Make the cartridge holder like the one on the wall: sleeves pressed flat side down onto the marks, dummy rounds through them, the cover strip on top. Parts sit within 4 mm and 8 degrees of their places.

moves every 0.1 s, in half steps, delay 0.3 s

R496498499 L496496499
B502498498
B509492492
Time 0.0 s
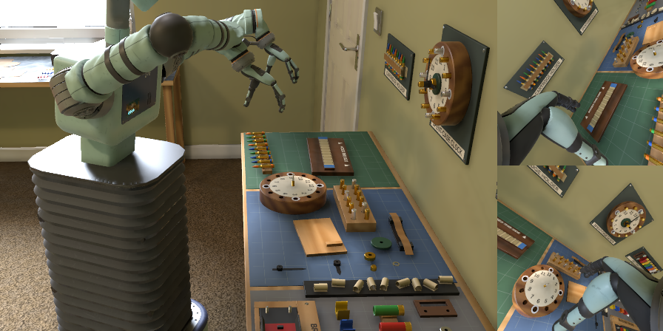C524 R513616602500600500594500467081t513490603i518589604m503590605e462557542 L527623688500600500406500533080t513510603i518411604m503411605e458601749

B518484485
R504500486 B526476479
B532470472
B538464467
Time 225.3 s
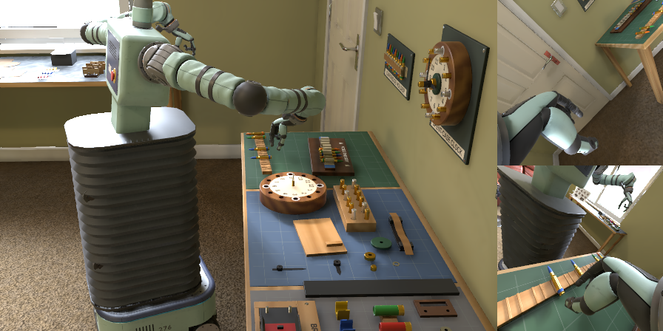C524 R522671662476597489459501591014t512521605i513558606m505537562e498609592 L435634817500600500400500496026t513488604i513434605m505464562e342609807

hold
R498498499500502500500
hold
hold
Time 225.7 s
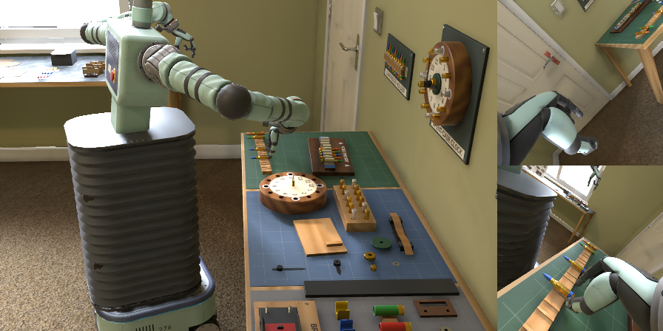C524 R519675661475597498490500599014t512521605i513558606m505537562e493608586 L435634817500600500400500496026t513488604i513434605m505464562e342608807

hold
hold
R500498500
hold
R498498501
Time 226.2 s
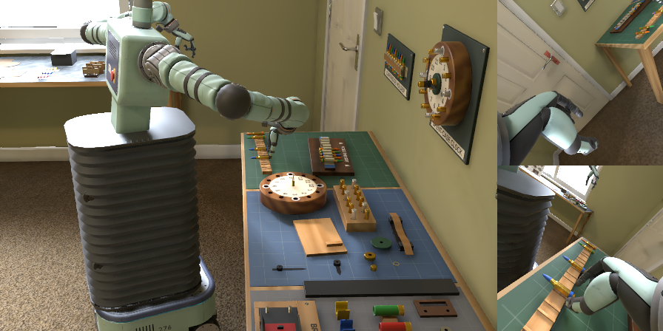C524 R519675661474597498491500600014t512521605i513558606m505537562e493608586 L435634817500600500400500496026t513488604i513434605m505464562e342608807

hold
R498498499
hold
R499500498t500504500i500496500
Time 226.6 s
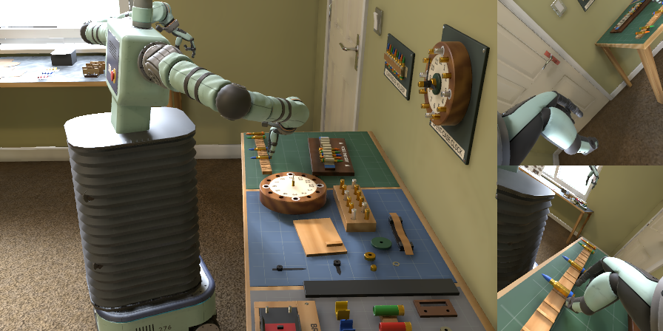C524 R519675661474597498491500600014t512521605i513558606m505537562e493608586 L435634817500600500400500496026t513488604i513434605m505464562e342608807

R498514499t500506500i500494500
R498526501t500506500i500494500
R498518499t500506500i501493500
Rt500506500i501493500
Rt500504500i501493500
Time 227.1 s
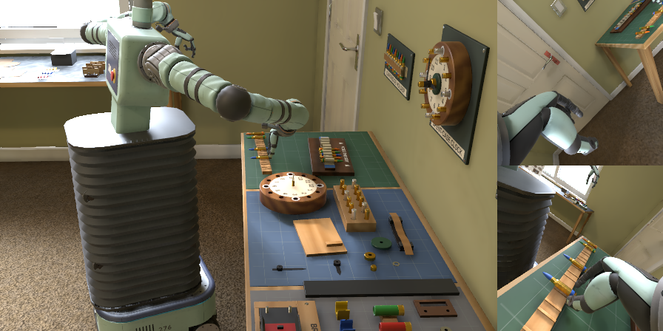C524 R519678661474597498491500600008t512525605i513554606m505537562e493609586 L435634817500600500400500496026t513488604i513434605m505464562e342608807

Rt500500499i501492499
Rt501506498i501494498
Rt501508498i501493498m500500498
Rm500500497
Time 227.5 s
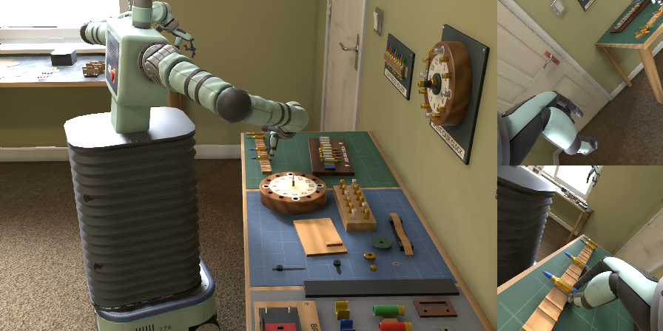C524 R519679662474597498491500600003t512528605i513549607m505537562e493610587 L435635817500600500400500496026t513488604i513434605m505464562e342608807

Rt500507499i501494498
Rt500506498m500500497
R496498499500498500500
R498482499500490500500
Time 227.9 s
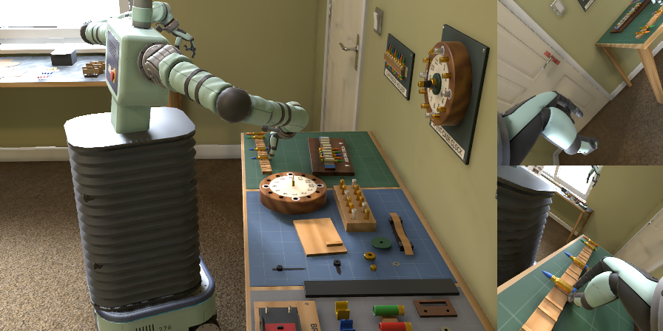C524 R519679662474597498491500600002t513528605i513549607m505537560e493610587 L435635817500600500400500496026t513488604i513434605m505464562e342608807

R498464499500480500500
R503462503500460500500
R509470506500438500500
R514478510498430499500
